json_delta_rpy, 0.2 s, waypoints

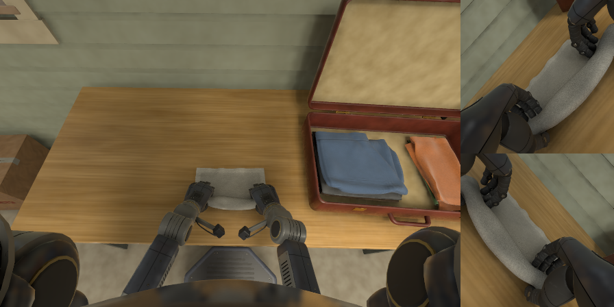R 328 -88 820, 15 0 -99, 94 31 14, 32, tips 15 23 124, 21 70 125, 4 70 125, -12 71 122, -28 73 109. L 331 89 822, 15 0 -99, -94 30 -14, 31, tips 15 -24 125, 21 -69 125, 4 -70 125, -13 -70 122, -27 -72 109. Base. Head 1 60. Camera 97 1 1560, 50 1 -87, 2 -100 0

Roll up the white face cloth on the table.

{"right": {"position": {"x": 0.1, "y": 0.0, "z": 15.1}, "rotation": {"roll": 0.0, "pitch": 0.9, "yaw": 0.5}, "grip": 0.42, "thumb": {"thumb_x": 0.0, "thumb_y": -3.6, "thumb_z": 0.0}, "index": {"index_x": 0.0, "index_y": 3.0, "index_z": 0.0}, "middle": {"middle_x": 0.0, "middle_y": 4.6, "middle_z": 0.0}, "ring": {"ring_x": 0.0, "ring_y": 4.8, "ring_z": 0.0}, "little": {"little_x": 1.0, "little_y": 3.4, "little_z": 0.0}}, "left": {"position": {"x": -0.4, "y": -0.6, "z": 14.5}, "rotation": {"roll": 0.0, "pitch": 0.1, "yaw": 0.0}, "grip": 0.41, "thumb": {"thumb_x": 0.0, "thumb_y": 4.5, "thumb_z": 0.0}, "index": {"index_x": 0.0, "index_y": -4.5, "index_z": 0.0}, "middle": {"middle_x": 0.0, "middle_y": -4.4, "middle_z": 0.1}, "ring": {"ring_x": 0.0, "ring_y": -4.6, "ring_z": 0.0}, "little": {"little_x": -0.1, "little_y": -4.7, "little_z": 0.1}}, "base": {"forward": -0.4, "left": -0.1, "turn_left": 0.0}, "head": {"pan": 0.1, "tilt": -0.1}}
